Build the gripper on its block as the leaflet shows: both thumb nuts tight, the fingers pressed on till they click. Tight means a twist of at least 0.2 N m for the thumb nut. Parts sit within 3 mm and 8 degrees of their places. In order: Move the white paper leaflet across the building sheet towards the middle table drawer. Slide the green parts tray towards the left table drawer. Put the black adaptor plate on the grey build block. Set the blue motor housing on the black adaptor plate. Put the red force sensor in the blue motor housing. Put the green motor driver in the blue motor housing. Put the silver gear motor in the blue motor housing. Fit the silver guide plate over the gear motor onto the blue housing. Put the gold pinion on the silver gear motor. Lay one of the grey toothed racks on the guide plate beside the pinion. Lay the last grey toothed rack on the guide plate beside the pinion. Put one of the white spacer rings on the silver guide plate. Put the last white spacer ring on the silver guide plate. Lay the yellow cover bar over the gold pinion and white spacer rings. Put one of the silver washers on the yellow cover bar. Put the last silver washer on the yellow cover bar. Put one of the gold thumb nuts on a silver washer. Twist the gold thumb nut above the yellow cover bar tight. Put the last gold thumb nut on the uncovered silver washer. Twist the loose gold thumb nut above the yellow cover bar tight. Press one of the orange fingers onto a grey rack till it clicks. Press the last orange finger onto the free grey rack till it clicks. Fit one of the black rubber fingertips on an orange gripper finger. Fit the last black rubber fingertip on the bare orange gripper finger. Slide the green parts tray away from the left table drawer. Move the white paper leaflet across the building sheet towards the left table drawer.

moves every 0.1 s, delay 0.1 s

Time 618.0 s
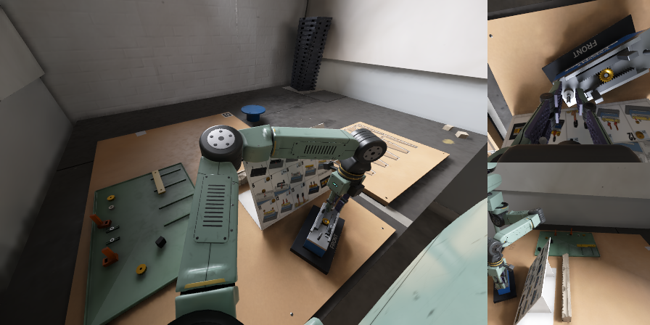C539 R574623344499600500408499461024e485559333

R499470499
R496466499500501500511
R482471495500505500500
R466482489500509500500e466494494
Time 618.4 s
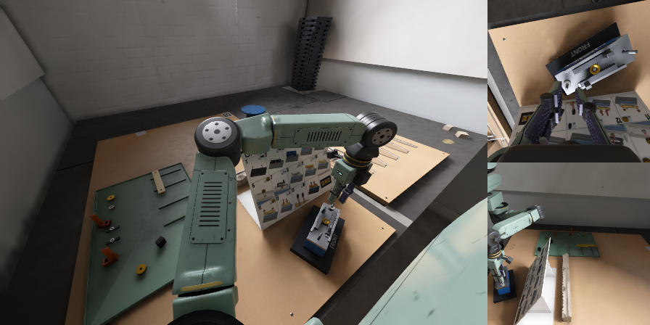C539 R573609343500600500407500463025e484554331

R452493486500512500500e453501493
R445501485499514500500e446505490
R441504484499515501500e443508486
R441505485500515501500e444511482
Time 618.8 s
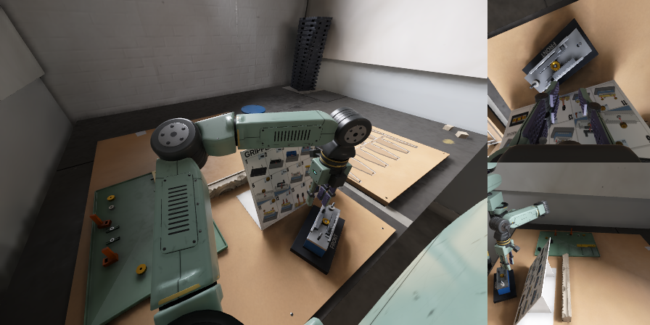C539 R551607337500600500402500481035e464553328

R441506487499515501500e444515479
R442506489499515501500
R440506490499516501500
R439506491499516501500
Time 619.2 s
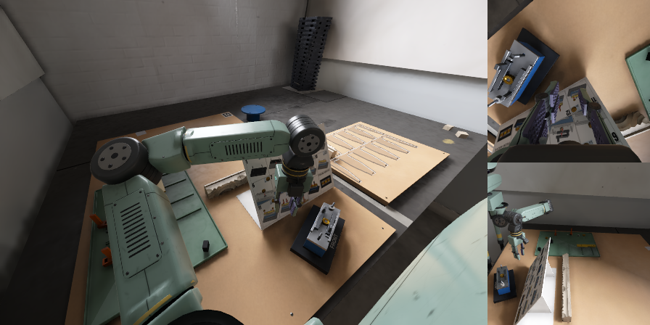C539 R526609331500600501400500503035e440558318

R439506493499516500500e449512455
R440507494500516500500e455508450
R440507496500515501500e460508448
R441507498499515501500e465506446
